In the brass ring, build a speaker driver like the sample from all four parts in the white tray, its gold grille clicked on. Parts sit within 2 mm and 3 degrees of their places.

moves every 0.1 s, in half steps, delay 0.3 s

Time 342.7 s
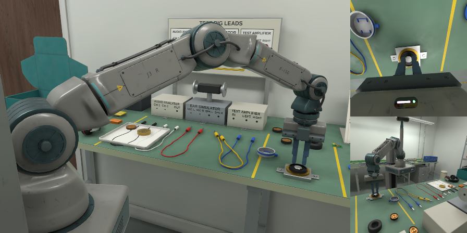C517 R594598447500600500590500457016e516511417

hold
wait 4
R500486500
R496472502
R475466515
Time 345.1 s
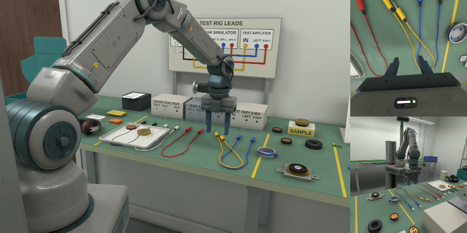C517 R537589486500600500590500457053e479486435

R409500562
R409500562
R407500561e448512525
R407500561502498501500e448516525
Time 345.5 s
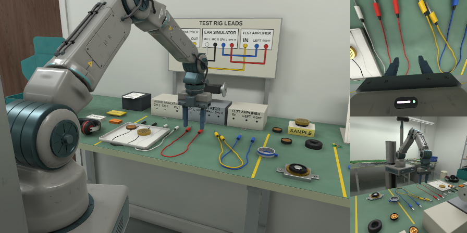C517 R515589501500600499590500456053e469486441

R407500561
R409500562
R407500561500500500500
R407504561
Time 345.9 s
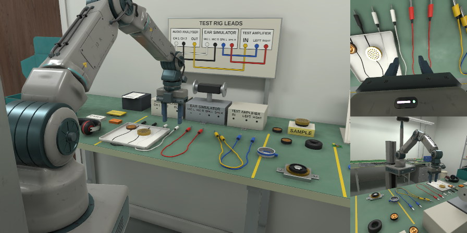C517 R495589515500600500590500457053e458489447

R409506559
R410512560
R413518560
R429530548
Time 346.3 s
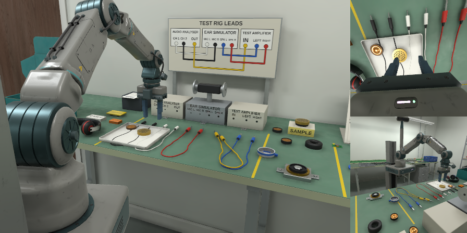C517 R475589529500600500590500457053e449496452

R449538535
R474536517
R491528507
R502514501
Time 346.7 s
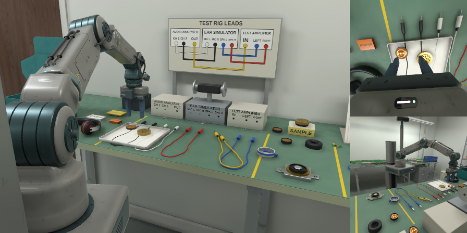C517 R457594541500600500590500457053e441507459

R503504499
hold
hold
R500500500
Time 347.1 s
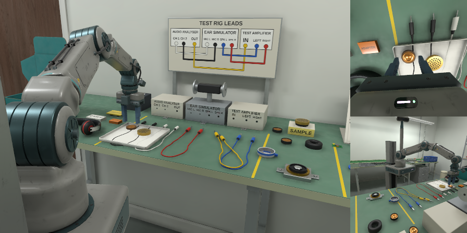C517 R454600544500600500590500457053e440513461

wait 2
R498510499
R495518497
R495520497
R498516499
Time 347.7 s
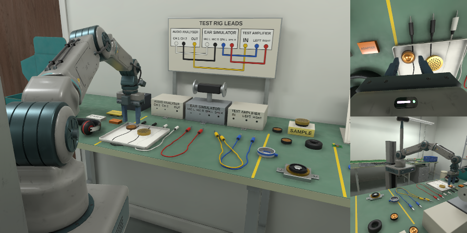C517 R454600544500600500590500457053e440513461

R500512500
hold
R500502500
R500500500501500498489
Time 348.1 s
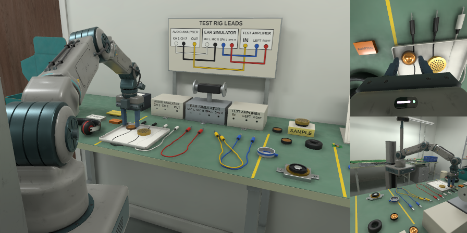C517 R453604543500600500590500457053e440514462

hold
hold
hold
hold
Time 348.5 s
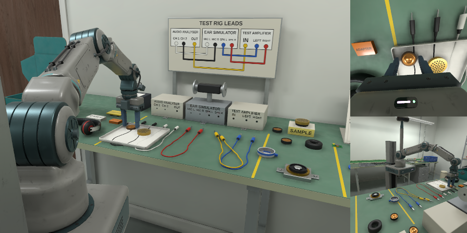C517 R453604543500600500590500457053e440514462

hold
R501488498
R504472498
R514456492
R528446480
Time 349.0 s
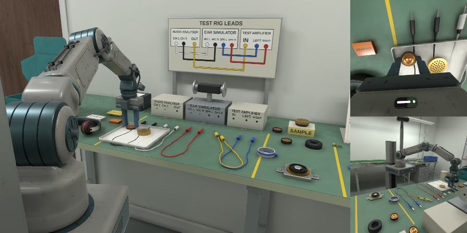C517 R453604543500600500590500457044e439514462

R553452462
R575462449
R585474444
R586484442
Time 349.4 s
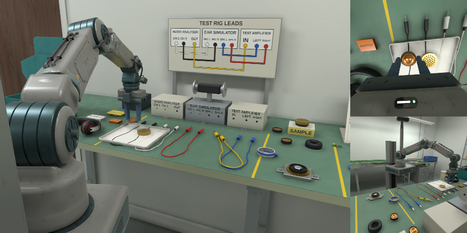C517 R458595540500600500590500457044e440508459

R586490442
R586494442
R587498440
R587500440
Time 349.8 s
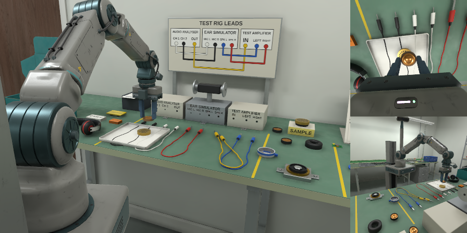C517 R476590528500600501590500457044e448495452

R587500440
R589498441
R589500441
R586500442e539492481
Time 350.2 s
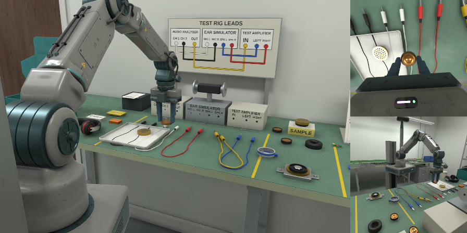C517 R494589515500600501590500457044e457488446

R586500442e539494481
R586500442e545496480
R587500440e547500479
R587500440497500501500
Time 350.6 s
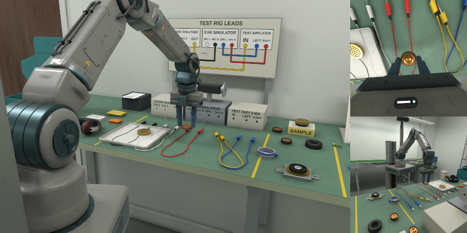C517 R511589503500600501590500457044e466485441

R587500440
R587500440
R587500440
R586500442
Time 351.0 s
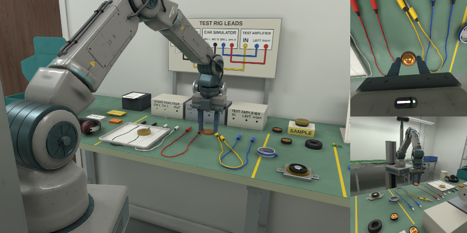C517 R532589488500600500590500457044e476485436

R588500443
R589498441
R587500440
R586500442
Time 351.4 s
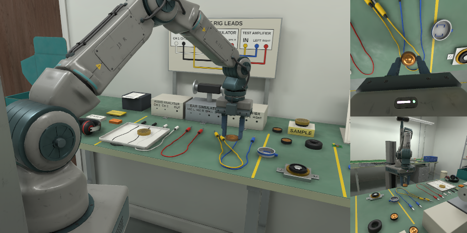C517 R551589475500600500590500457044e486487431

R586502442
R587504440
R587510440
R585514444
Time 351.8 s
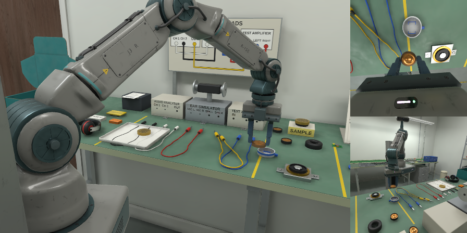C517 R570589462500600500590500457044e498492425

R570522453
R551528465
R526530483
R510526494
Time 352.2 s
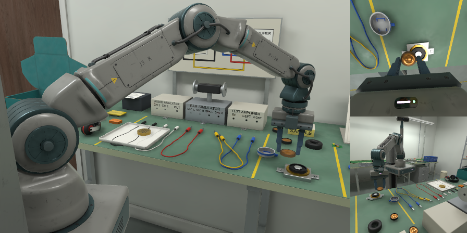C517 R588592449500600500590500457044e510501419

R500514500
hold
R499500502
hold
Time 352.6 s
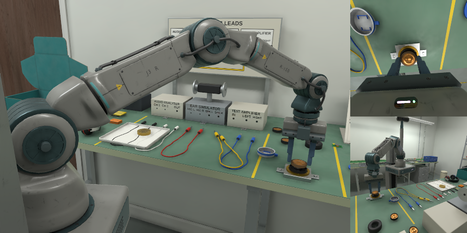C517 R593598446500600500590500457044e515508416

hold
hold
R500506500
R500512500
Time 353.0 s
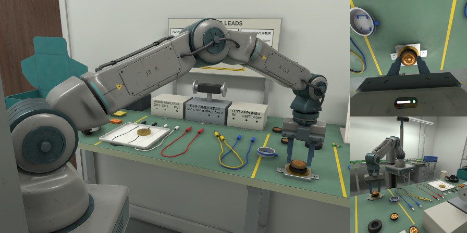C517 R593598446500600500590500457044e515509416

R500514500
R500510500
R500506500
R500502500500500500508
hold
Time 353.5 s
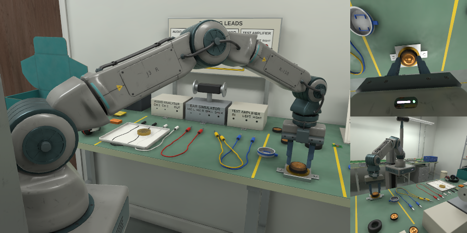C517 R593600446500600500590500457044e516510417

hold
R500500500
hold
hold
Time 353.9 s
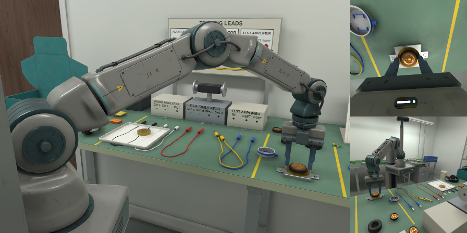C517 R593601446500600500590500457052e516510417

R500486500
R496472502
R479462511
R460460525500500500517
R437464539
R421474551
